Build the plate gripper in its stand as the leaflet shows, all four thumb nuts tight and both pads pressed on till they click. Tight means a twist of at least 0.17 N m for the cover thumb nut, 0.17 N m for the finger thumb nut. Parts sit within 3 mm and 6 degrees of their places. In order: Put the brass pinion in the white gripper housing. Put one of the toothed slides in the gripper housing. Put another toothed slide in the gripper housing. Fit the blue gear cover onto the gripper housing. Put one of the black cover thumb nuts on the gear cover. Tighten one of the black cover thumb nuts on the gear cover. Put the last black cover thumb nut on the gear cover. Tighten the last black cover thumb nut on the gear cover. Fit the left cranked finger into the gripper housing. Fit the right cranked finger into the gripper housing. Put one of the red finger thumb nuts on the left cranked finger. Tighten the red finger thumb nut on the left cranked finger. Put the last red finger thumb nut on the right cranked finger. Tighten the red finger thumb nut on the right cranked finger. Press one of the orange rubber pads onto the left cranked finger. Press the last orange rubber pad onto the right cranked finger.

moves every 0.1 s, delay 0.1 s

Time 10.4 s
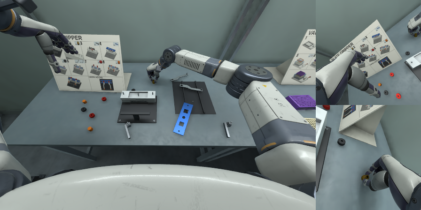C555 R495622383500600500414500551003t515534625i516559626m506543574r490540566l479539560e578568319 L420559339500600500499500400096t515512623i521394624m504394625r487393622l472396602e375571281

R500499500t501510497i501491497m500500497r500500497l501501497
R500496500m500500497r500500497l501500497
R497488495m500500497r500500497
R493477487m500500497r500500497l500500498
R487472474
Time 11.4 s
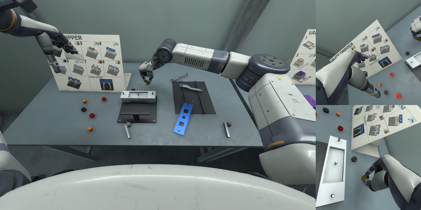C555 R486608363500600501414500551001t515535624i516559626m507544565r490541558l479540552e582558318 L420558339500600500499500400096t515512623i521394624m504394625r487393622l472396602e375571281

R479485457
R483491465m500501498r499501499l500501499
R489498478
R495500490
hold
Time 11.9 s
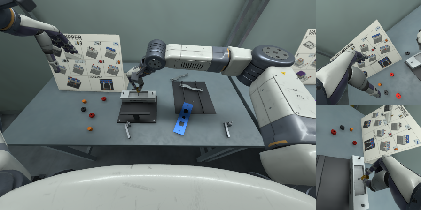C555 R476601344500600501414500551002t515535624i516559626m507545562r490542556l478541551e579553319 L420558339500600500499500400096t515512623i521394624m504394625r487393622l472396602e375571281

hold
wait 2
R499502500
R499505500
R499507500
R500506500
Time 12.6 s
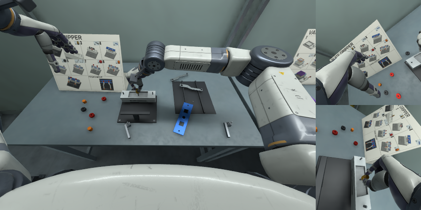C555 R476602343500600500414500551002t515535624i516559626m507545562r490542556l478542551e579554319 L420558339500600500499500400096t515512623i521394624m504394625r487393622l472396602e375571281

R500506500
R500506500
R500506500
R500506500
R500506500
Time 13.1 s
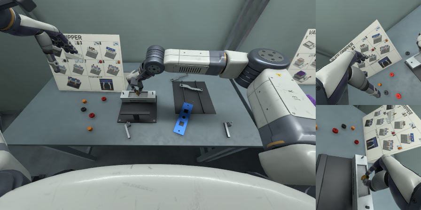C555 R476605344500600500414500551002t515535624i516559626m507545562r490542556l478542551e579555319 L420558339500600500499500400096t515512623i521394624m504394625r487393622l472396602e375571281

R500506500
R500506500
R500505500
Re500498500
hold
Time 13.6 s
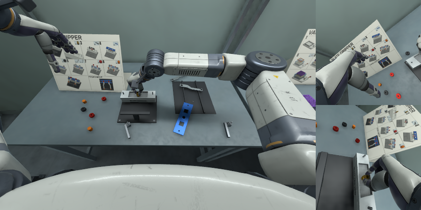C555 R476608344500600500414500551002t515535624i516559626m507545562r490542556l478542551e579557319 L420558339500600500499500400096t515512623i521394624m504394625r487393622l472396602e375571281

hold
hold
Rt500507498i501492497r500501500
Rt500503499i500497499
Rt500499500i500501500r500499500
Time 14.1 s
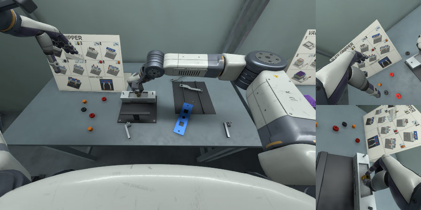C555 R476609344500600500414500551002t515535624i516559626m507545562r490542556l478542551e579557319 L420559339500600500499500400096t515512623i521394624m504394625r487393622l472396602e374571281

Rt500497500i499503500r500499500
Rt500495500i499505500
Rt500494500i499506500m500500502r500499502l500499501
Rt500497500i500504500m500499507r500499506l501498505
Rm500499505l500499504
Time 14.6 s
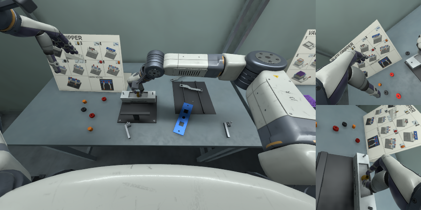C555 R476609344500600500414500551010t515529624i515564626m507545563r490541557l478541551e579557319 L420559339500600500499500400096t515512623i521394624m504394625r487393622l472396602e375571281

R500499499m499499507l500499503
R499491493500502500500m499500505r500500502l500500502
R497482485500505500500m500500505r500500502
R494483470500511500500r500500502l501500502
R491492456500516500500m500500502r500500502
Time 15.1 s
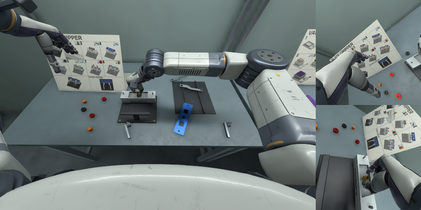C555 R475606341500600500415500553011t515528624i515566626m506543572r490540563l478540556e579555319 L420559339500600500499500400096t515512623i521394624m504394625r487393622l472396602e374571281

R490499449500518500500r500500502l500500502
R490501449500519500500r500500502l500500502e472495505
R490501448500519500500e462494504
R490501448500519500500e455495503
R490502447499519499500e450500502
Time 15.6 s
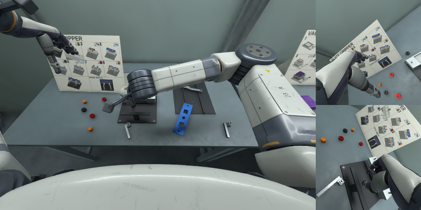C555 R471604317499600501435499576011t515528624i515566626m506543574r490540566l478539559e568552321 L420559339500600500499500400096t515512623i521394624m504394625r487393622l472396602e374571281

R490501450499518500500e446498498
R492512462499514500500e456507497
R496522479500508499500e474519497
R499519493e490520499
hold
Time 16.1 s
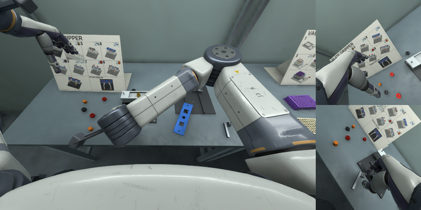C555 R467608296499600501457499590011t515528624i515566626m506543574r490541566l478539559e547555321 L420559339500600500499500400096t515512623i521394624m504394625r487393622l472396602e375571281

hold
hold
hold
R499507500500501500500t500502500i500496499e500512500
R499513500t501507499i501492498m500500498r500500498l501500498e499526498
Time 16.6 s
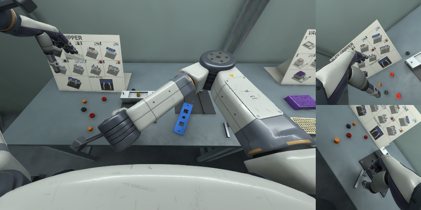C555 R467610296500600500458500591011t515528624i515566626m506543574r490541566l478539559e546559321 L420559339500600500499500400096t515512623i521394624m504394625r487393622l472396602e375571281

R499518500499501500500t500502499i500497499m500501500r500499500l501500500e501534497
R499518500t500505499i500495499m500500499r500500498l501500499e502532496
R500517500t499500500i500501500m500500501r500500501l500500501e503527496
R500514500t500504499i500497499m500500499r500501499l500500499e503522496
R500511500t500497501i499504501m500500501r500500501l500500501e502518496
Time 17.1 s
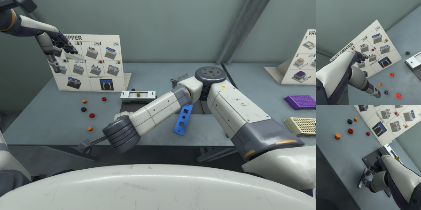C555 R466618296500600499459501591003t515534623i516559624m506544573r490540565l479539559e546571319 L420559339500600500499500400096t515512623i521394624m504394625r487393622l472396602e375571281

R500508500e501515496
R500505500e502514497
R500503500e502513497
hold
hold
